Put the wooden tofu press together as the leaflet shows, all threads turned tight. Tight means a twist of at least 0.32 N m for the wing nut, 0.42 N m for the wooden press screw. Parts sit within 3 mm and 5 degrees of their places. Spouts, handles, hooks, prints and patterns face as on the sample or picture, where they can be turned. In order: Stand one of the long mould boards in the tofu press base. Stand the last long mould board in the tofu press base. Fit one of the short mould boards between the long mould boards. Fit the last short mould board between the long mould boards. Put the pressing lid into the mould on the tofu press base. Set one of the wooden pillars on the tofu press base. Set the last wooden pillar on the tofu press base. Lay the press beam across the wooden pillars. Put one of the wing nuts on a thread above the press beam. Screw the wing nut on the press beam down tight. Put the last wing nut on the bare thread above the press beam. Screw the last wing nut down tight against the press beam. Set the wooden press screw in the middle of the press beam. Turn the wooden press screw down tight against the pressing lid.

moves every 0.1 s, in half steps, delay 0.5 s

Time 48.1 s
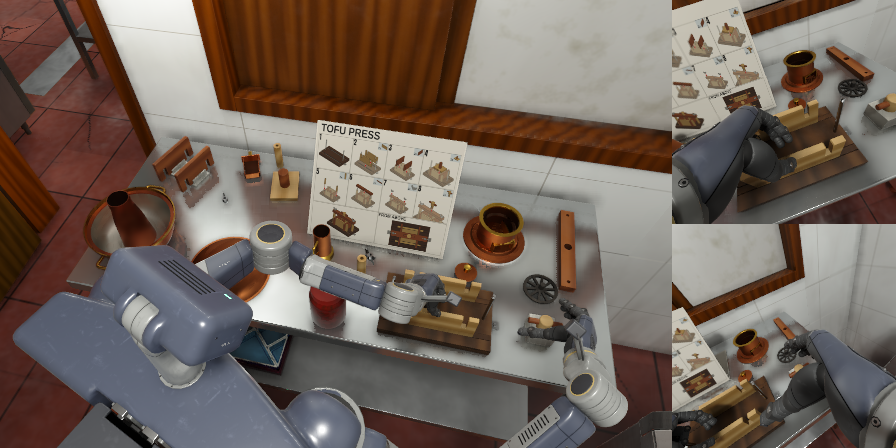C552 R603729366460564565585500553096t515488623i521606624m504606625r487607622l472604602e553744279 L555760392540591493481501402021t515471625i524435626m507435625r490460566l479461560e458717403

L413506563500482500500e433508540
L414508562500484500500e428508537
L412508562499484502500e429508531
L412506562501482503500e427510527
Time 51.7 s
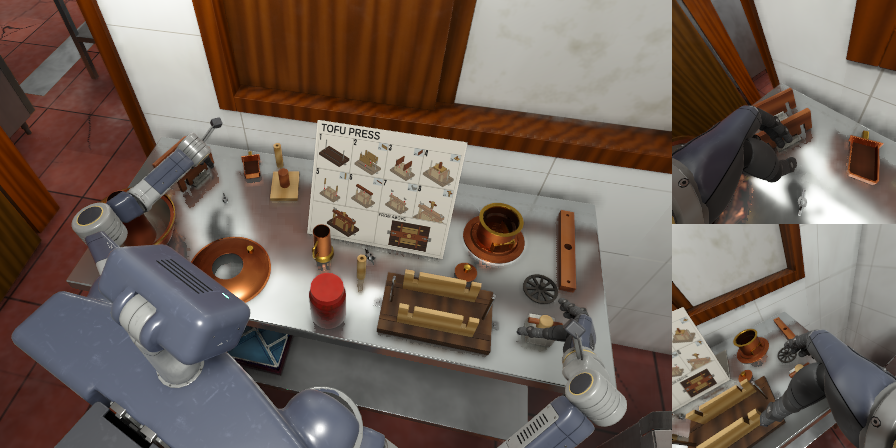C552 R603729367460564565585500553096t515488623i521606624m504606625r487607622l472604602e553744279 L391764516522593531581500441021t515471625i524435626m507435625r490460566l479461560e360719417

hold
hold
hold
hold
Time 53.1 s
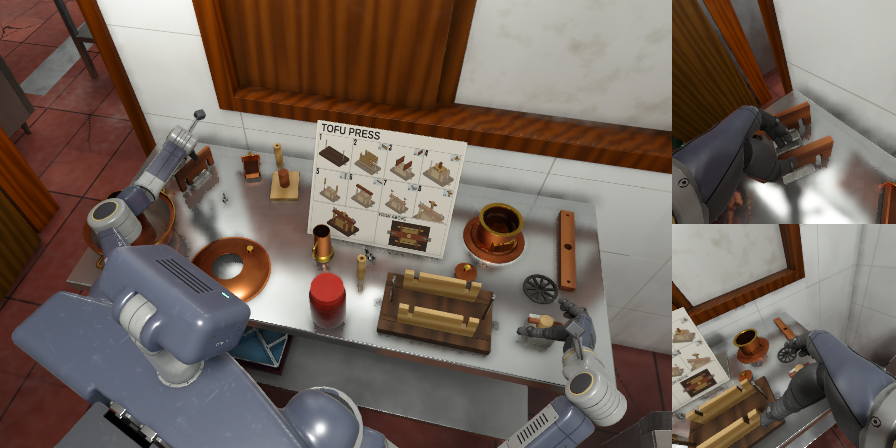C552 R603729367460564565585500553096t515488623i521606624m504606625r487607622l472604602e553744279 L377769527518593533586501450021t515471625i524435626m507435625r490460566l479461560e366720420

L501526498
L501524498
L499518497
L499510497
hold
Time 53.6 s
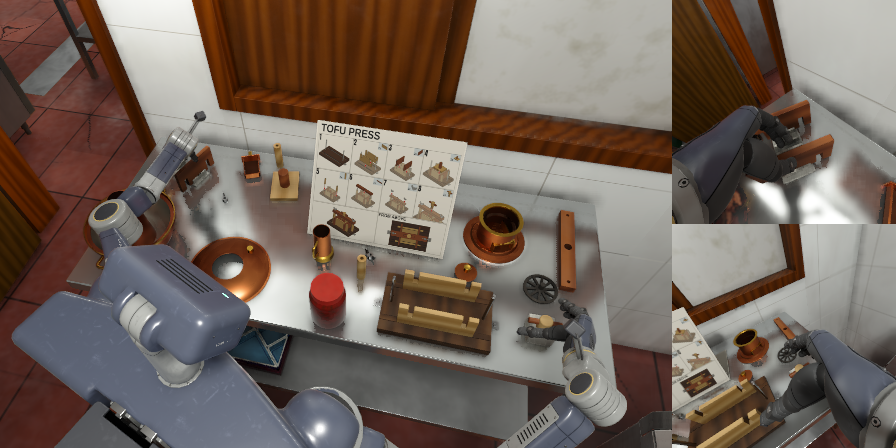C552 R603729367460564565585500553096t515488623i521606624m504606625r487607622l472604602e553744279 L376771527518593533586501450021t515471625i524435626m507435625r490460566l479461560e367722420

hold
hold
Lt500493500i500506500m500505500
hold
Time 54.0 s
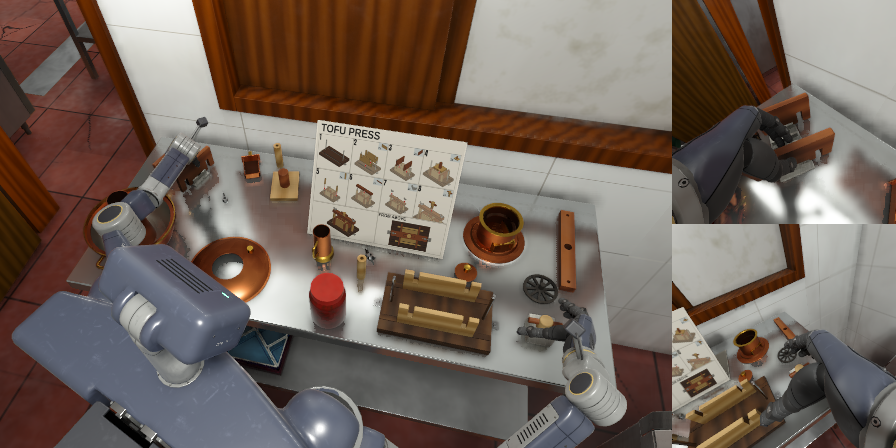C552 R603729367460564565585500553096t515488623i521606624m504606625r487607622l472604602e553744279 L377776527518593533586501450021t515471625i524435626m507435625r490460566l479461560e368724420

Lt500493500i500506500m500505500
Lt500494500i500506500m500505500
Lt500499499i500502499m500506499
Lt501494498i499503499m500502499
Lt501489496i499504498m499502498r500500498l500499498
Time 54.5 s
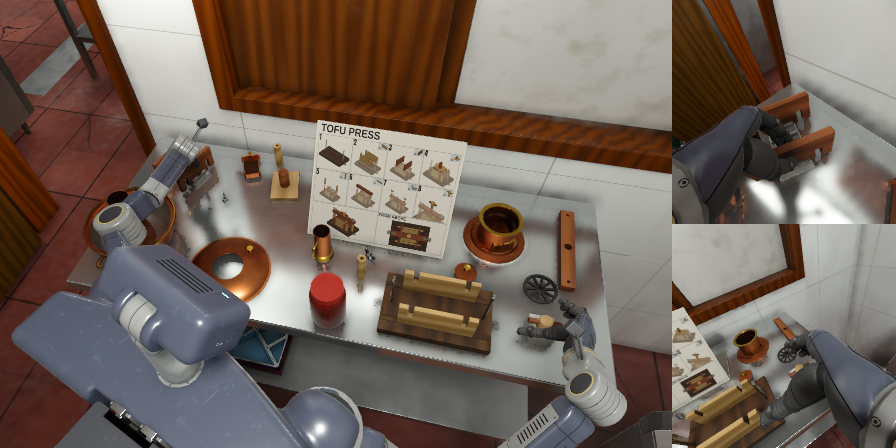C552 R603729367460564565585500553096t515488623i521606624m504606625r487607622l472604602e553744279 L377777527518593533586501450015t515468625i524438626m507438625r490460566l479461560e368724420

Lt502484495i499506498m499503498r500500497l501500497
Lt501486496m499505498r500500497l501500497
Lr500500497l501500497
Lm500506497r500500497
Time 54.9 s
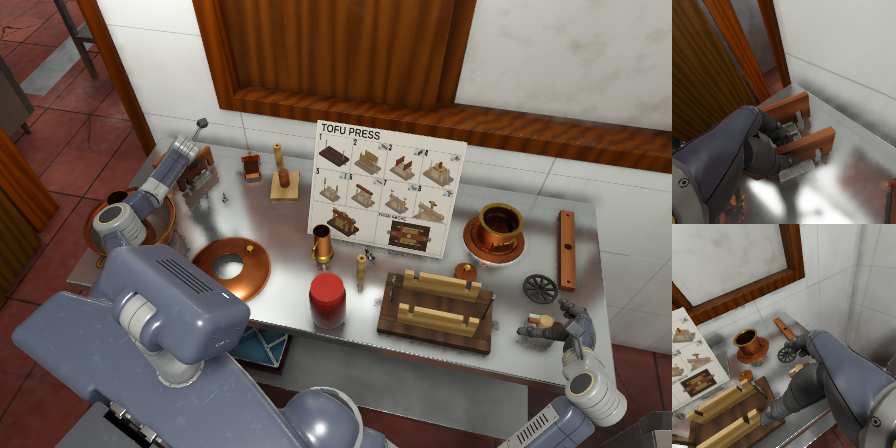C552 R603729367460564565585500553096t515488623i521606624m504606625r487607622l472604602e553744279 L377776527518593533586501450010t515467625i524442626m507442626r490460566l479461560e368724420

Lr500500497l500500498
Lr500500497l500500498
L498490499
L498478499r500499497l500499498
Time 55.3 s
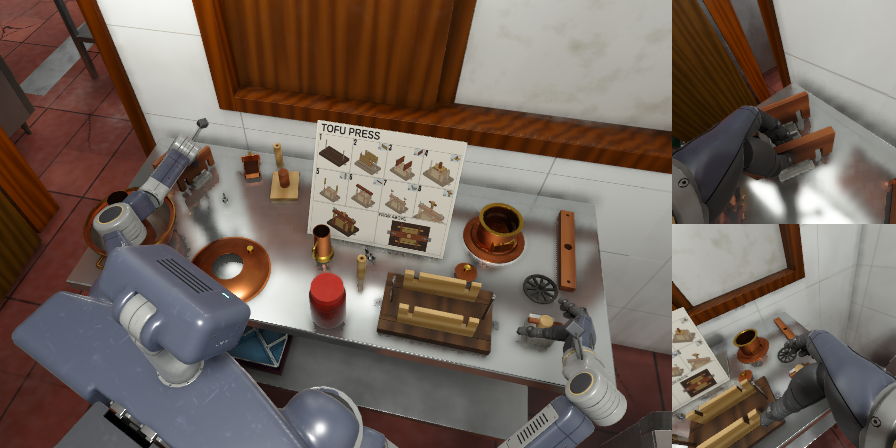C552 R603729367460564565585500553096t515488623i521606624m504606625r487607622l472604602e553744279 L377777527518593533586501450008t515464625i524442626m506441625r490460563l479461557e368724420

L500460496e495476504
L501446494
L513436485500508500500
L536434470500520500500r499499499l500499499
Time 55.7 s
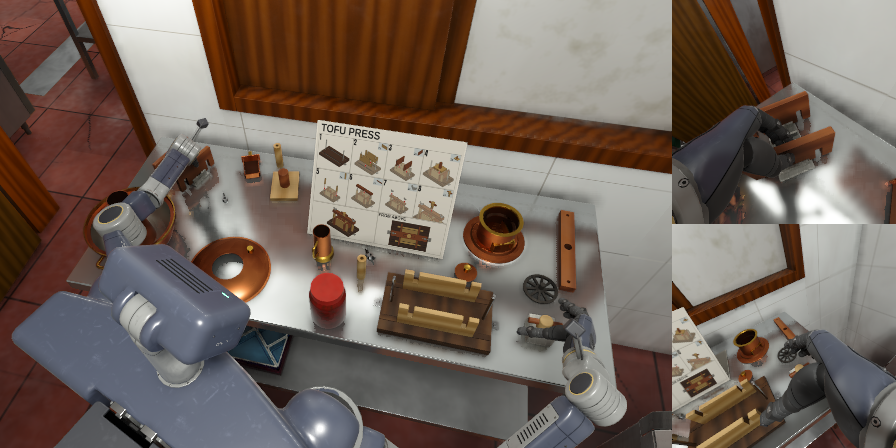C552 R603729367460564565585500553096t515488623i521606624m504606625r487607622l472604602e553744279 L377776527518593533586501450008t515464625i524442626m506441625r490460559l479461554e368724420

L557442456500528500500
L566462448498534499500e465490480
L572478446498536499500r500498499l500499500e470494480
L572486446500536500500e476504482
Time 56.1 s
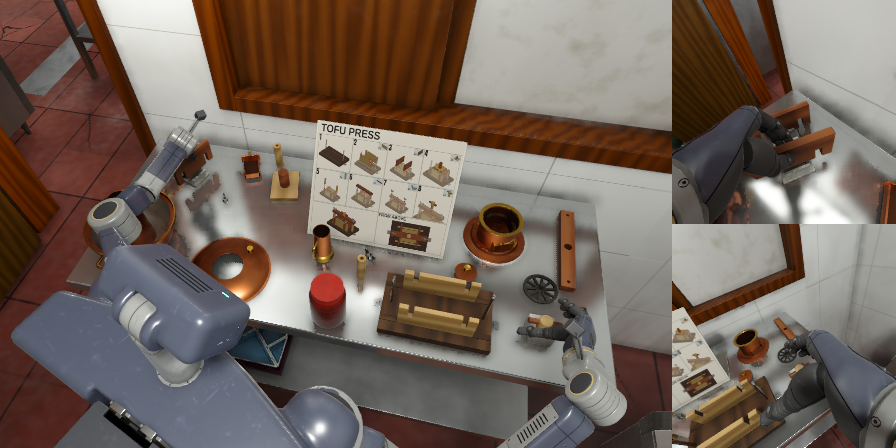C552 R603728367460564565585500553096t515488623i521606624m504606625r487607622l472604602e553744279 L377767526519593533586501449008t514464625i524442626m507441625r490459557l479460552e366720420

L572488446500538500500e479504484
L572488446498538499500e485504487
L573486445498536499500e491500492
L575486446501536498500e492502493
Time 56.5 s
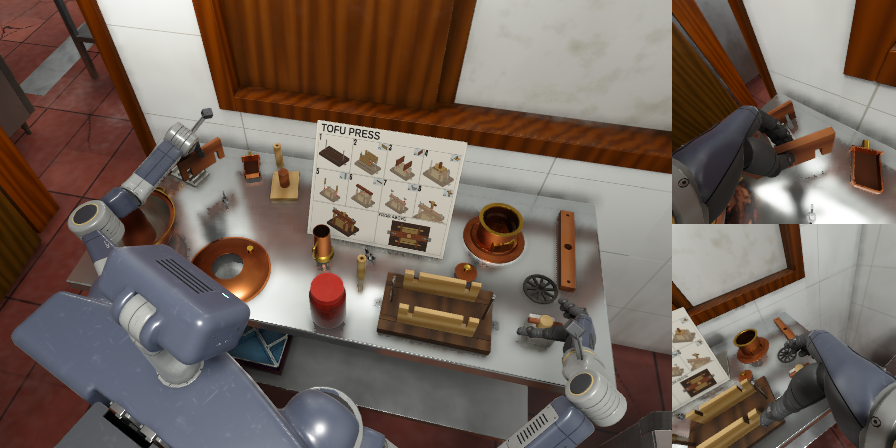C552 R603729367460564565585500553096t515488623i521606624m504606625r487607622l472604602e553744279 L390757517525593528573501431008t514464625i524442626m507441625r490458556l478459551e358717416

L572488446501538498500e496504495
L572488446498538499500e500500500
L572486446498536499500e506498506
L574486447500536500500e508502507
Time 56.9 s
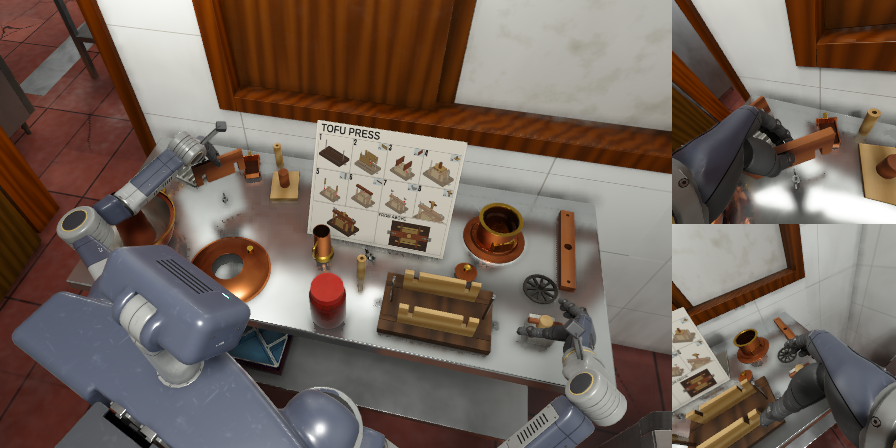C552 R603728367460564565585500553096t515488623i521606624m504606625r487607622l472604602e553744279 L407754505532593519551501414008t514464625i524442626m507441625r490457556l478458551e353718412

L574486447500536500500e511504509
L572488446500536500500e515498513
L572488446498536499500e515498513
L574488447498538499500e521498516
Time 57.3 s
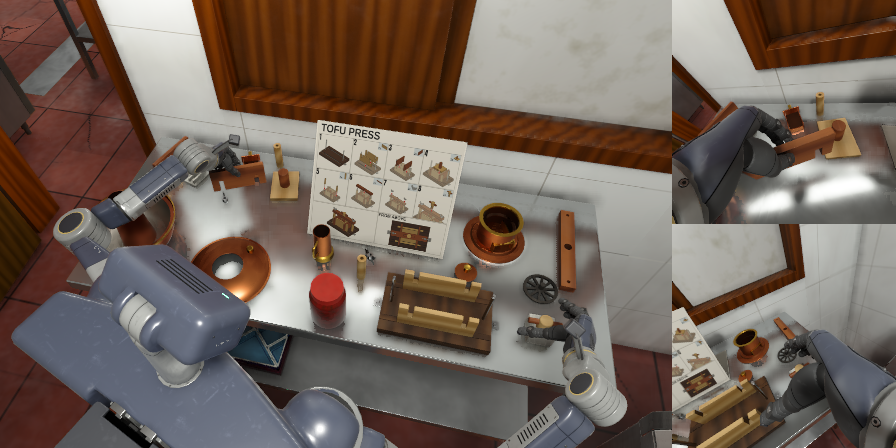C552 R603729367460564565585500553096t515488623i521606624m504606625r487607622l472604602e553744279 L425752492536593509522500402008t514464625i524442626m507441625r490457556l478458551e352718411

L574486447501538498500e524496518
L575486446501536498500
L572486446500536500500
L574488447500536500500
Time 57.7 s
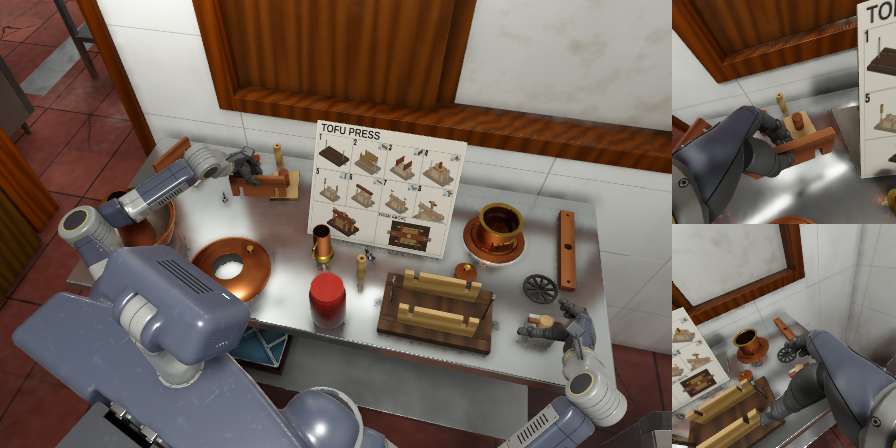C552 R603729367460564565585500553096t515488623i521606624m504606625r487607622l472604602e553744279 L440749482537593500498501400008t514464625i524442626m507441625r490457556l478458551e354718413

L574488447500536500500e543498525
L574488447498536499500e543492525
L572488446498536499500e546494524
L573488445500536500500t503488496i498507498e555498524
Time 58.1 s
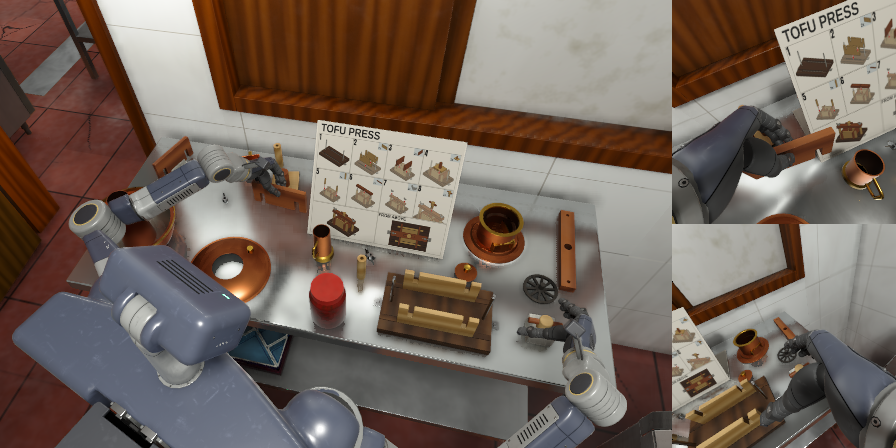C552 R603729367460564565585500553096t515488623i521606624m504606625r487607622l472604602e553744279 L456747470536593490470501404008t514464625i524442626m507441625r490457556l478458551e359717416

L575484446501536498500e562496524
L574486447501536498500e562496521
L574486447500536500500e565498519
L573488445500536500500e573498516
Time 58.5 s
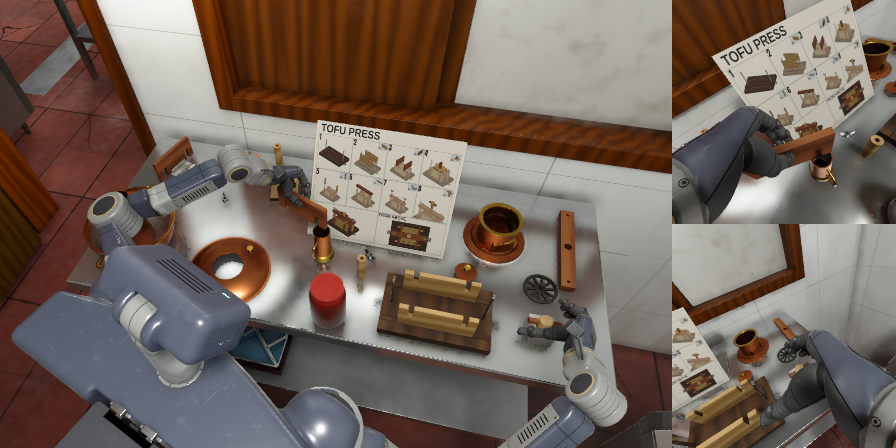C552 R603729367460564565585500553096t515488623i521606624m504606625r487607622l472604602e553744279 L473744458531593480445500416008t514464625i524442626m507441625r490457556l478458551e368716422

L575488446500536500500e578500512
L574486447501536498500e580496509
L574486447499536497500e585492504
L573486445500536500500
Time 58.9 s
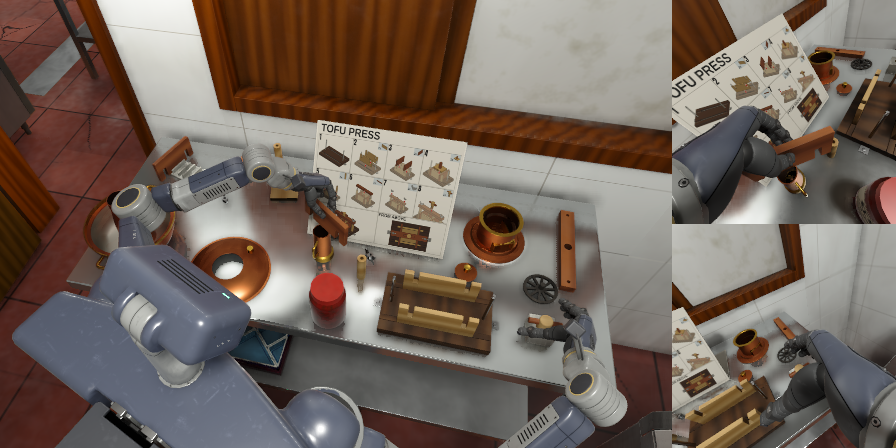C552 R603729367460564565585500553096t515488623i521606624m504606625r487607622l472604602e553744279 L489742446524593472424500435008t515464625i523442626m507441625r490457556l478458551e380715427

L573488445500536500500t501488496m499505498
L573488445501536498500
L572490446501536498500
L573492445500536500500e603484469
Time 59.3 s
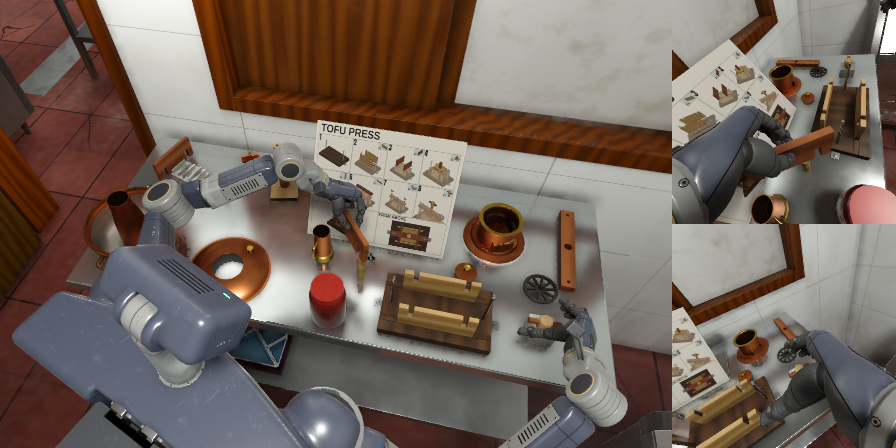C552 R603729367460564565585500553096t515488623i521606624m504606625r487607622l472604602e553744279 L508739433515593466408500461008t515464625i523442626m507441625r490457556l478458551e401714430

L573502445500534500500e603484460
L572514446501534498500e602488450
L563536453499532497500
L546558464500524500500
